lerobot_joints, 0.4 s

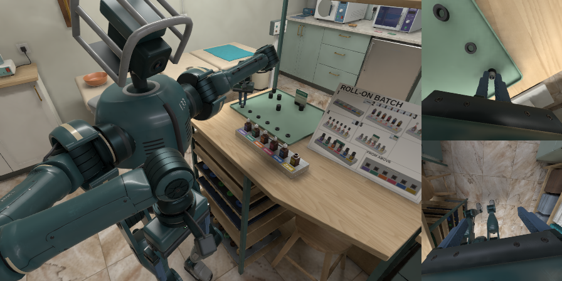R joints 113 53 -91 120 -70 98 -112, 366 -199 232, 0 0 -100, 0 -100 0, 110. L joints 124 69 88 80 70 64 148, -82 696 34, 0 -2 -100, -93 -36 1, 14. Torso joints 441. Base. Camera 580 -348 685, -53 60 -60, 77 64 -4
{"right_j1.pos": 112.5, "right_j2.pos": 53.5, "right_j3.pos": -91.4, "right_j4.pos": 119.8, "right_j5.pos": -69.9, "right_j6.pos": 97.7, "right_j7.pos": -112.4, "right_grip.pos": 100, "left_j1.pos": 124.0, "left_j2.pos": 68.6, "left_j3.pos": 87.8, "left_j4.pos": 79.8, "left_j5.pos": 70.4, "left_j6.pos": 64.0, "left_j7.pos": 147.6, "left_grip.pos": 13, "t1.pos": 441.3, "forward.pos": 0.0, "left.pos": 0.0, "turn_left.pos": 0.0}

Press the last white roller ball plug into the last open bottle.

{"right_j1.pos": 112.5, "right_j2.pos": 53.5, "right_j3.pos": -91.4, "right_j4.pos": 119.8, "right_j5.pos": -70.0, "right_j6.pos": 97.7, "right_j7.pos": -112.5, "right_grip.pos": 100, "left_j1.pos": 127.2, "left_j2.pos": 61.7, "left_j3.pos": 80.6, "left_j4.pos": 85.7, "left_j5.pos": 69.8, "left_j6.pos": 68.4, "left_j7.pos": 118.2, "left_grip.pos": 0, "t1.pos": 441.5, "forward.pos": 0.0, "left.pos": 0.0, "turn_left.pos": 0.0}
